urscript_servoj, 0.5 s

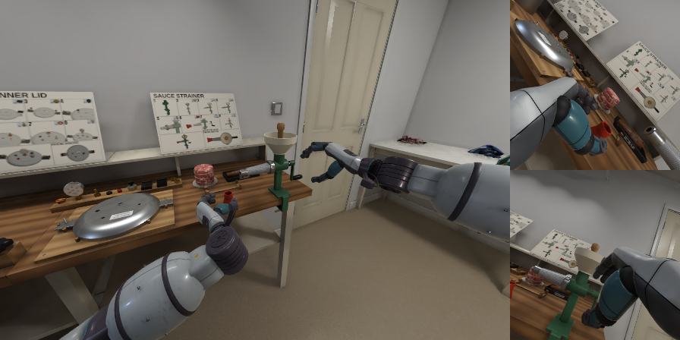R joints 122 71 -86 108 31 -4 66, 850 -255 1026, 59 51 -62, 59 25 77, 76, tips 21 9 153, 30 106 155, 6 106 155. L joints 78 29 -56 118 -28 -91 152, 825 81 908, 94 -31 -17, -31 -95 0, 66, tips 21 -15 153, 30 -101 155, 6 -101 154. Torso joints 280. Base. Head -4 23. Camera 270 -6 1265, 92 -6 -39, -7 -100 0
servoj([2.1212, 1.2394, -1.5048, 1.8880, 0.5443, -0.0677, 1.1526]) # right
rq_move(91) # right
set_thumb([0.021, 0.009, 0.153]) # right
set_index([0.030, 0.106, 0.155]) # right
set_middle([0.006, 0.106, 0.155]) # right
servoj([1.3634, 0.5127, -0.9761, 2.0635, -0.4819, -1.5922, 2.6571]) # left
rq_move(113) # left
set_thumb([0.021, -0.015, 0.153]) # left
set_index([0.030, -0.101, 0.155]) # left
set_middle([0.006, -0.101, 0.154]) # left
set_torso([0.280])
set_base([0.000, 0.000, 0.0000])
set_head([-0.0658, 0.4032])

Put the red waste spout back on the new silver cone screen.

servoj([1.3922, 0.4729, -0.9898, 1.9611, -0.4835, -1.5431, 2.6827]) # left
rq_move(141) # left
set_thumb([0.021, -0.019, 0.153]) # left
set_index([0.030, -0.097, 0.155]) # left
set_middle([0.006, -0.097, 0.154]) # left
